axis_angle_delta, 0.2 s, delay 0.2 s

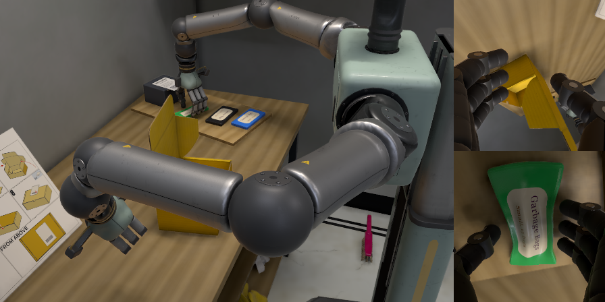R 623 -502 39, -1 1 -100, -83 56 2, 62, tips 0 -40 145, 23 39 146, 0 39 147, -23 39 146. L 558 304 172, 11 -57 -82, 85 -37 38, 45, tips 0 32 145, 23 -30 147, 0 -30 147, -23 -30 147. Base. Camera 199 949 799, 16 -83 -54, -98 -18 -2

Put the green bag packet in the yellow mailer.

right position: 0.0 0.1 -1.4; rotation: 0.13 0.53 0.84 0.4; gripper: 6.2; thumb: 0.0 0.0 0.0; index: 0.0 0.0 0.0; middle: 0.0 0.0 0.0; ring: 0.0 0.1 0.0
left position: 0.0 0.0 0.0; rotation: -0.97 0.23 -0.04 0.1; thumb: 0.0 0.0 0.0; index: 0.0 0.1 0.0; middle: 0.0 0.0 0.0; ring: 0.0 0.0 0.0
base: 0.0 0.0 0.0
